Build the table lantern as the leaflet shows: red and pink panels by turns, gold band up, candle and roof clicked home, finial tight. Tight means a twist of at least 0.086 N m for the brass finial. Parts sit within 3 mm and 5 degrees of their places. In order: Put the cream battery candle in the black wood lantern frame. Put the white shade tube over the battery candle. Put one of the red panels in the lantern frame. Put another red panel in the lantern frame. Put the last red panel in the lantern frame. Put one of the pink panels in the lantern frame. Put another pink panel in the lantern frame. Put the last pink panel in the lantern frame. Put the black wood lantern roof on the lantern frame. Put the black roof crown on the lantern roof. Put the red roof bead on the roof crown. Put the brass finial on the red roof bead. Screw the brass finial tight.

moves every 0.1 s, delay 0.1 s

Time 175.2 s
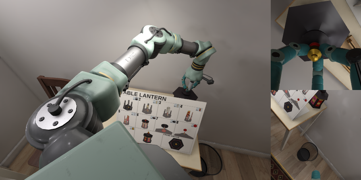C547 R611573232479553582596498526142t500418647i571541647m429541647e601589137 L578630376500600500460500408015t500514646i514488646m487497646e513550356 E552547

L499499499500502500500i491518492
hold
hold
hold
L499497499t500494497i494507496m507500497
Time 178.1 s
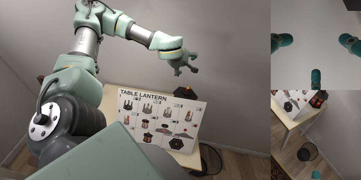C547 R611572232479553582596498526142t500418647i571541647m429541647e602589137 L558587378550564558480574436079t500548646i541476647m459476646e463532364 E552547

hold
hold
hold
hold
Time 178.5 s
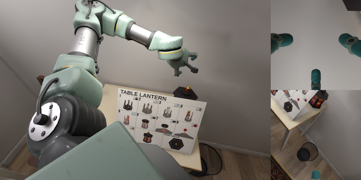C547 R611572232479553582596498526142t500418647i571541647m429541647e602589137 L558587378550564558480574436079t500548646i541476647m459476646e463532364 E552547

hold
hold
hold
hold
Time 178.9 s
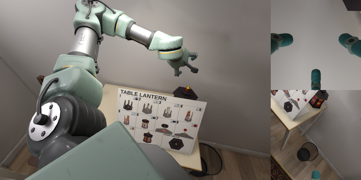C547 R611572232479553582596498526142t500418647i571541647m429541647e602589137 L558587378550564558480574436079t500548646i541476647m459476646e463532364 E552547

done
